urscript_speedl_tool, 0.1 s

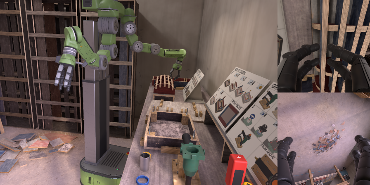R -340 233 877, -10 91 -41, 25 -38 -89, 126, tips 18 -74 147, 18 74 147, -18 74 147, -18 -74 147. L 369 386 1960, -24 97 4, -96 -25 11, 15, tips 19 15 145, 18 -16 146, -18 -16 146, -18 15 146. Base. Camera 571, 1 27 96, 100 -4 0

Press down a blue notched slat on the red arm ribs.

speedl(in_tool([-0.003, 0.001, 0.003, 0.00, 0.00, 0.00]), a=5) # right
rq_move(0) # right
set_thumb([0.000, 0.000, 0.000]) # right
set_index([0.000, 0.000, 0.000]) # right
set_middle([0.000, 0.000, 0.000]) # right
set_ring([0.000, 0.000, 0.000]) # right
speedl(in_tool([0.004, 0.017, -0.088, 0.00, 0.00, 0.00]), a=5) # left
rq_move(217) # left
set_thumb([0.000, 0.011, 0.000]) # left
set_index([0.000, -0.008, 0.010]) # left
set_middle([0.000, -0.007, 0.010]) # left
set_ring([0.000, 0.000, 0.000]) # left
set_base([0.000, 0.000, 0.00])
